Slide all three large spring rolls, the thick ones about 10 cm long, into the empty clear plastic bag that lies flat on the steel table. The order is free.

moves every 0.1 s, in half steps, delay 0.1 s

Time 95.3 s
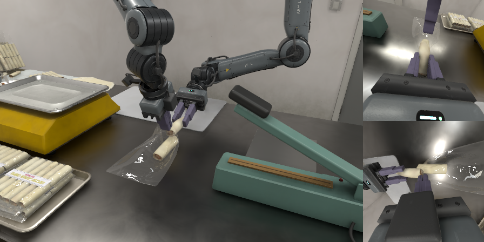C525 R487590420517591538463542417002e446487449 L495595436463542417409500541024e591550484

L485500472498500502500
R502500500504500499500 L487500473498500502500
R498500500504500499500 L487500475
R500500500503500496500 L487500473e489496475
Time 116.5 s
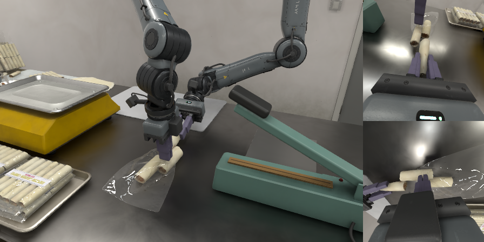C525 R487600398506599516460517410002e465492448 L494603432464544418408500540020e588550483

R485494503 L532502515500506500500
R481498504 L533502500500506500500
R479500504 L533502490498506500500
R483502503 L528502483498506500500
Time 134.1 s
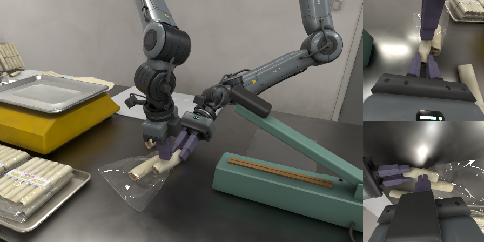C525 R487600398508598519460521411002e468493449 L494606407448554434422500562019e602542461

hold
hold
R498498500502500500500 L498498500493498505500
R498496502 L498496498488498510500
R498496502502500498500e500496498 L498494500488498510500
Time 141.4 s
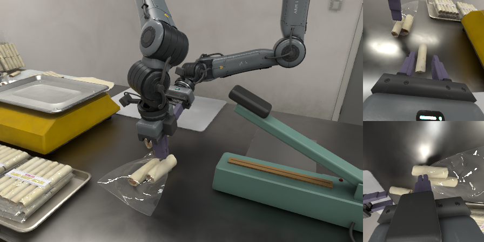C525 R485599397509597522460524412002e470494448 L482596441454552428416500554044e587550482

R473498511500506500500 L483500513500506500500 B500500516
R475500513500506500500 L485502513500506500500 B501500517
R467500512500506500500 L479500514500508500500 B501500518
R465500511500508498500 L479498512500508500500 B501499520
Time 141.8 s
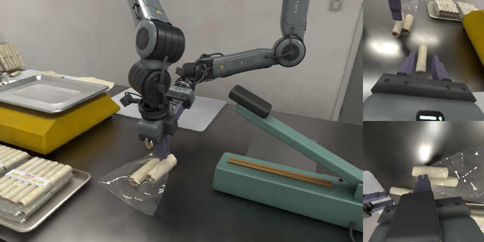C525 R485599397509597522460524411002e463492444 L482597441454552428415500553044e587550485

R466500516500508498500 L479500514500508500500 B501499521
R464500515500508500500 L476500516500510500500 B501500522
R465498513500510500500e446488503 L476500516500510500500 B501500523
R464500515500510500500e448488504 L478500516500508500500 B501500523
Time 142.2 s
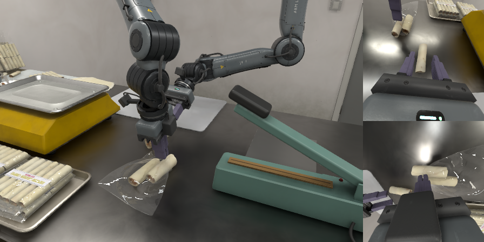C525 R485599397510597522461524411002e455490439 L482596441454552428416500554044e588550488

R462500517500508500500 L476500516500508500500 B501500522
R464500515500508500500 L476500516500510500500 B501500522
R467500514500508500500 L479500514500508500500 B501500521
R467498514500508500500 L481500514500508500500 B501500520
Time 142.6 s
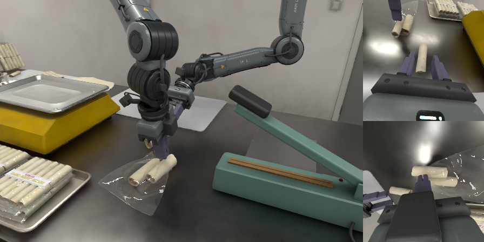C525 R485599397509597522461524411002e449488435 L482596440454552428415500553044e588550492

R467498512500508500500 L480500516500508500500 B501500519
R471500510500506500500 L483500513500506500500 B500499518
R475500511500506500500 L483500511500506500500 B500499516
R477500512500506500500 L483500511500506502500 B501500514
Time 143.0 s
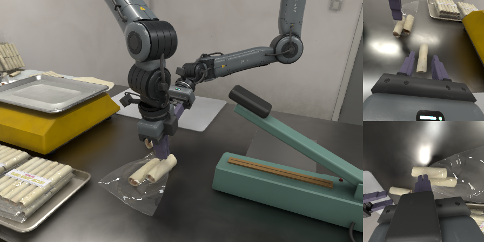C525 R486598396509597522461524411002e445488432 L483596440455552427415501553044e588550495

R482500507500504500500 L488498508500504502500 B501500512
R487500503500504500500 L493500505500504500500 B500500509
R487500505 L493500505 B500500507
L495500503 B500500504
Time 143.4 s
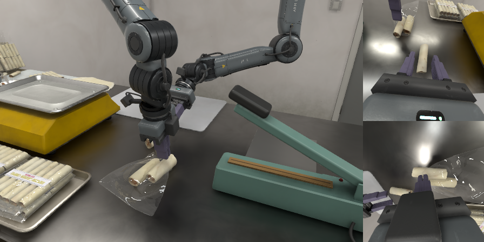C525 R486598396509597522461524411002e444487430 L483596440455551427415500553044e588550497

R498500500
hold
hold
hold
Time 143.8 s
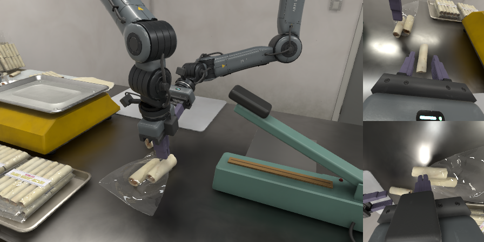C525 R486598397509597522461524411002e443487429 L482596440455551427415500553044e588550497

L498516500e494498489
L496532499502498498500e490496478
L496532497
L498528498502500498500
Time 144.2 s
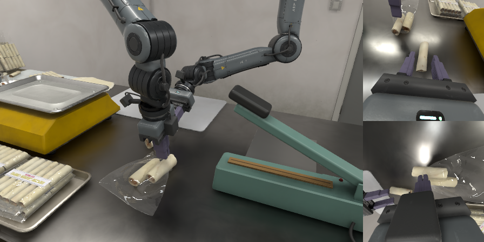C525 R486599397509597522461524411002e443487429 L482600440456552427415500552044e587549495

L498526500
L498522498
L498512498
L500504500
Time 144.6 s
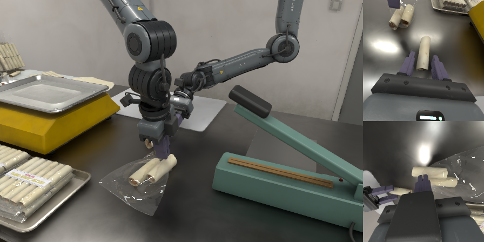C525 R486598397509597522461524411002e443487429 L482606440456553428415500552044e585549495

hold
hold
L500500500500500500497
hold
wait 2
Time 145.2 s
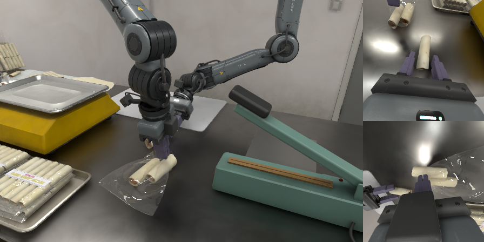C525 R486598397509597522461524411002e443487429 L482606440456553428415500552042e585549495

L500500500500500500497
hold
L500500500500500500497
hold
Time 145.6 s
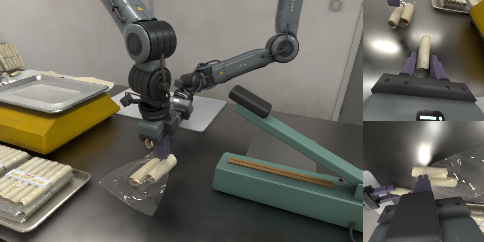C525 R486598397509597522461524411002e443487429 L482606440456553428415500552035e585549495

L500500500500500500497
hold
L500500500500500500497
hold
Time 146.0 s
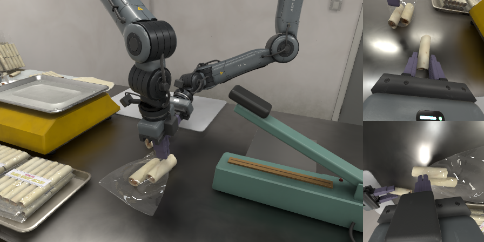C525 R486598397509597522461524411002e443487429 L482606440456553428415500552029e585549495

L500500500500500500497
hold
L500500500500500500497
hold
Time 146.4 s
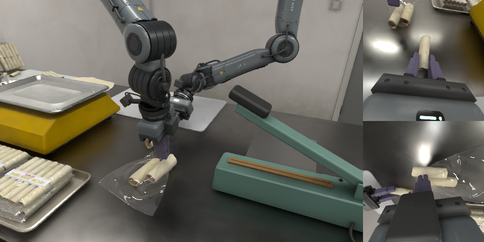C525 R486598397509597522461524411002e443487429 L482606440456553428415500552024e585549495

L500500500500500500497
hold
L500500500500500500497
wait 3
R498492500504502499500 L500490500498500502500
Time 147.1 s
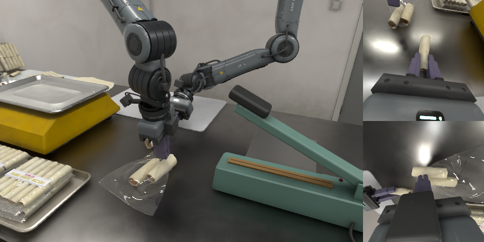C525 R486598397509597522461524411002e443487429 L482606440456553428415500552020e585549495

R494486501507504495500 L500478498493500505497
R492484500507506495500 L500470498491500506500
R492484500509506496500 L502466498491500506500
R494484501509506496500 L507466495491500504500
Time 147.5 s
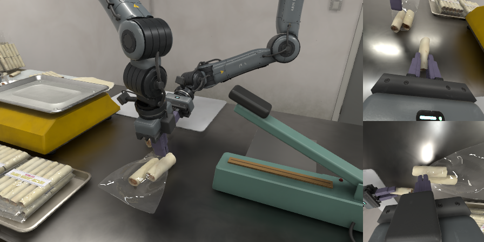C525 R485596397512596525459528413002e442487429 L482602440455549425415500552019e586549495

R494484501509504496500 L514470491493500505500
R492484500509504496500 L520478490493500505500
R494484499507506495500 L528484485
R498490500505504497500 L532490482498502502500
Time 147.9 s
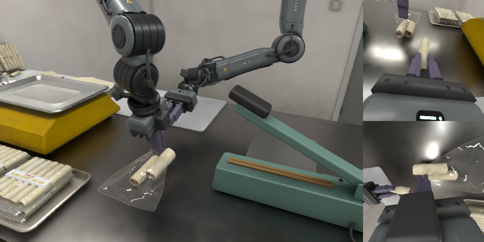C525 R483593397516594531457535417002e442486429 L485596438453543423415500552019e590549493

L537494481498502502500
L541496480
L536498483498502502500
L521498488
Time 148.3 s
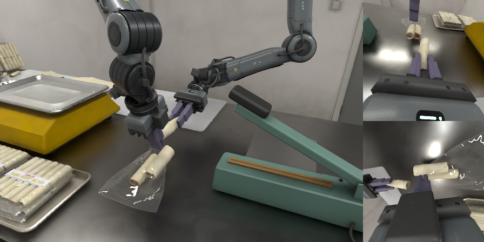C525 R483591397518593533456538418002e442485429 L493594434452541423415500553019e599548491

hold
hold
hold
hold
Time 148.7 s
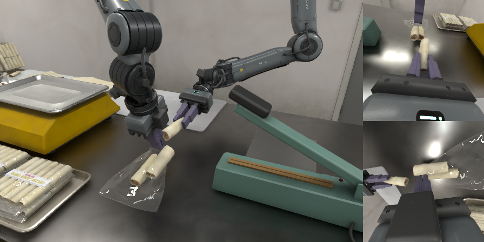C525 R483591397518593533456538418002e442486429 L495594433451540423416500554019e602547490

R499502504502500500500 L504500491502500498500
R500506508504500499500 L508498483503500496500
R502506509 L509498477503500496500
R500506508504500499500 L508498479504500499500
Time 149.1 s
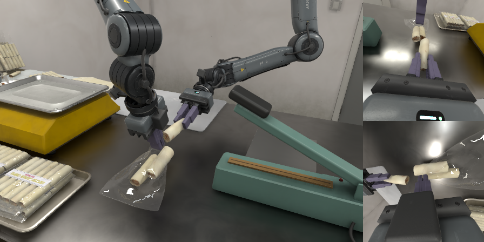C525 R483592398518592534456539419002e442486429 L496594431452542423416500554019e603547489

R498508508504500499500 L508498479504500499500
R501506506504500499500 L508498479503498496500
R501502504502500498500 L504500489502500498500
hold
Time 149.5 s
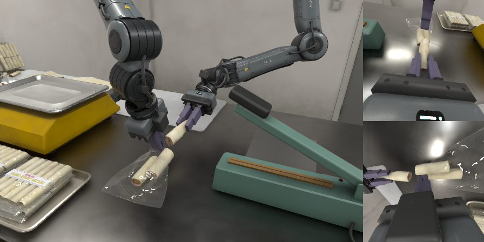C525 R483594399519591537457542420002e443488429 L498593426453545424415500553019e604546486

L500500500500500500500
R500500500
hold
L496500497500498498500
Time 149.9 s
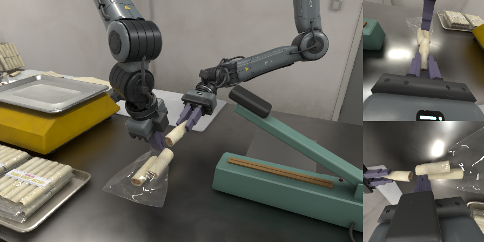C525 R483594400520591537457542420002e443488429 L498593426453546425415500553019e605546486

R500500500502498498500 L489500496502494498500
R496498501504498499500 L483498492504490499500
R496498501504498499500 L483498492505490497500
R498498500502498498500 L486502491505492497500
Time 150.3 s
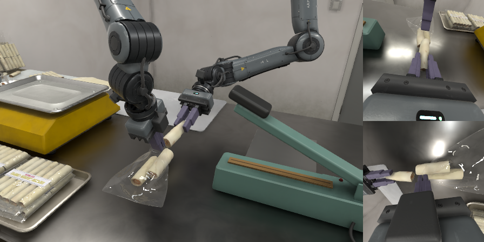C525 R483594400520590539458543420002e444488429 L496593425456547424413500550019e600547486

R498498500502498498500 L487502491502492498500
R498498500502498498500 L489504492502492498500
R498498502502500498500 L488506489502494500500
R500498502502500498500 L490506488500496500500
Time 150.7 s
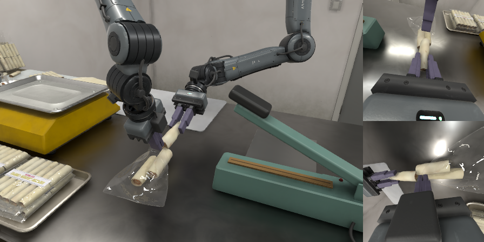C525 R482593400520589541460545421002e446488429 L493594423462550422410500544019e594547487

R500498500502498498500 L493504486500496500500
R500498500502498498500 L491504486
R498498500502500498500 L491504486500498500500
R498498502504500499500 L493502486
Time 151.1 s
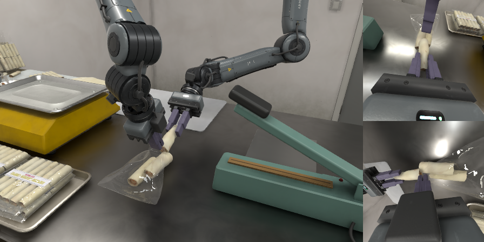C525 R482593400521588542461547421002e447488429 L491595420464551421409500542019e590547486

L493500486
L493502484
L493500484
R500498500502500498500 L493500484
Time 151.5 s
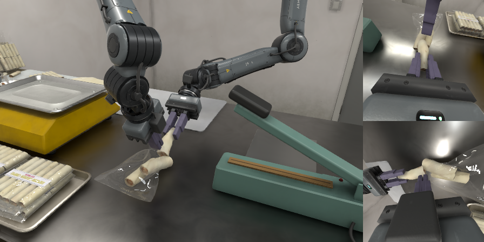C525 R482593400521587544461549422002e448489428 L489596417465551421409500541019e587547485

L493500482
L495500487
hold
hold
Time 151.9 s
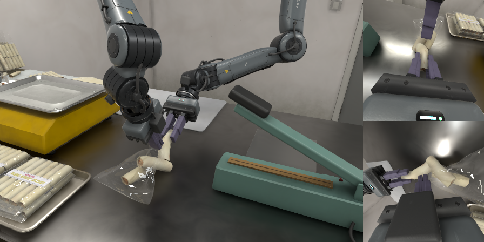C525 R482593400522587544461549422002e449489428 L488596413465551421409500541019e586547483

hold
hold
hold
L504496509
L511494518
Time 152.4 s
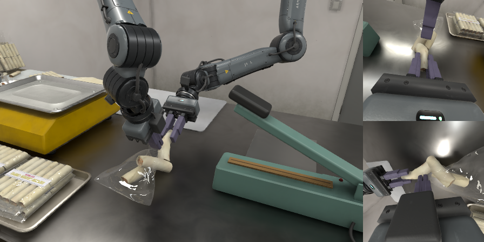C525 R482593400522587544461549422002e449489428 L488596413465551421409500541019e586547483

L514492523
L512492523
L511492525
L513490527
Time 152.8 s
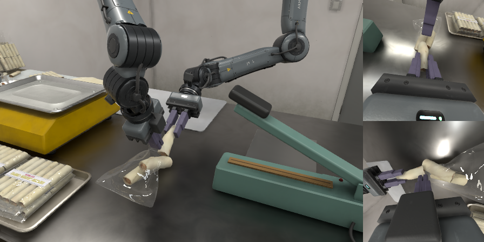C525 R482593400522587544461550422002e449489428 L490594418465551421409500541019e589547485

L516490530
L518490532
L517490536
L517490538
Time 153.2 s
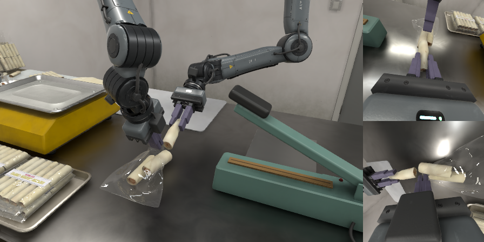C525 R482593400522587544461550422002e449489428 L494592425464551421409500541019e593548488

L519488538
L517488536
L511494518
L503498505
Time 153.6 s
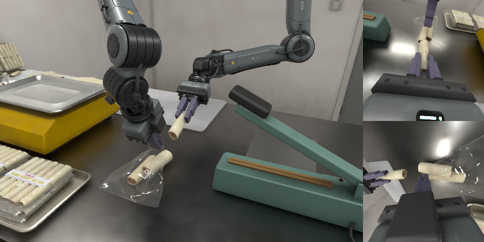C525 R482593400522587545461550422002e449489428 L498590434464551421409500541019e597548492

hold
hold
R495488493498500502500
R491478484493500505500
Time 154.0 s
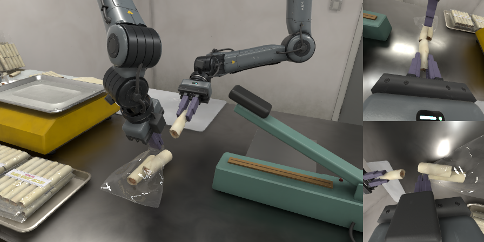C525 R482593400522587544461550422002e449489428 L498589434465551421409500541019e597548492

R490472480491500504500
R491474482491500504500
R491474482491500504500
R490476480491500504500
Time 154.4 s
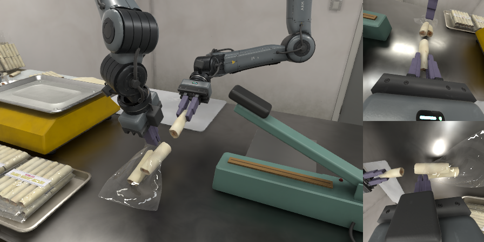C525 R480588396519590539460543419002e444484428 L498589434465551421409500541019e597548492

R488476477491500504500
R488478477489500504500
R488480477489500506500
R487480475489500506500
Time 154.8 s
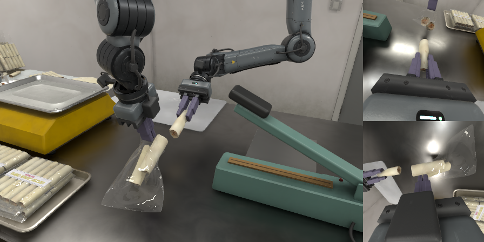C525 R477583392516594532458535416002e440480428 L498589434465551421409500541019e597548492

R487482473489500504500
R487484473491500504500
R488484471489500506500
R488486471489500506500
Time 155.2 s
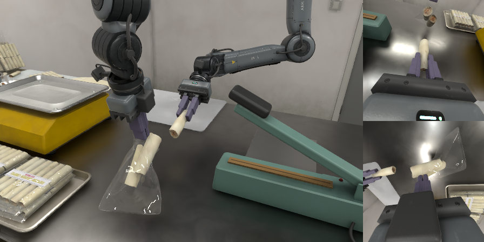C525 R474579386512596524457527414002e439476428 L498589434465551421409500541019e597548492

R486488471489500506500
R484490470486500507500
R484490470486500507500e496482499
R486490471489500506500
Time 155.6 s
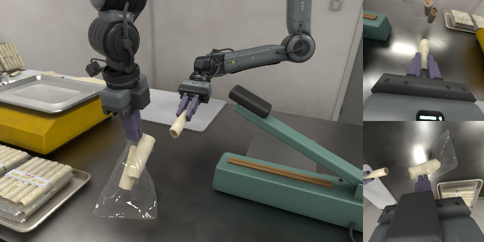C525 R471576379507599515456516412002e438474428 L498589434465551421409500541019e597548492

R491494482
hold
hold
hold
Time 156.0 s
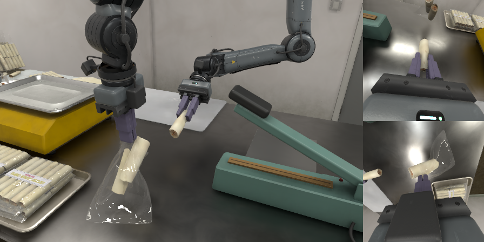C525 R469575376504599510456511411002e438472428 L498589434465551421409500541019e597548492

hold
hold
hold
R500478500 L499518496
